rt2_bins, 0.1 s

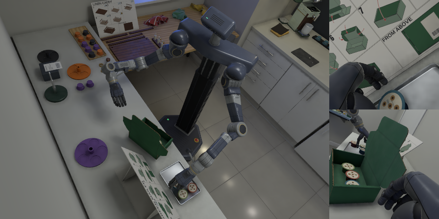R 529 -260 155, -2 42 -91, 55 76 34, 24, tips 15 27 124, 21 67 125, 5 66 125, -13 67 122, -28 69 109. L 682 303 48, 13 -4 -99, -94 31 -14, 69, tips 15 -5 124, 23 -89 126, 6 -89 125, -10 -40 66, -22 -40 59. Base. Camera 1215 357 1334, -56 -26 -79, -60 78 16

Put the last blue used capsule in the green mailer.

0 128 128 128 128 128 128 192 128 128 128 128 128 128 128 128 128 128 128 128 128 128 128 128 128 126 128 128 128 95 128 126 128 128 130 128 128 131 128 128 128 128 128 128 128 128 128 128
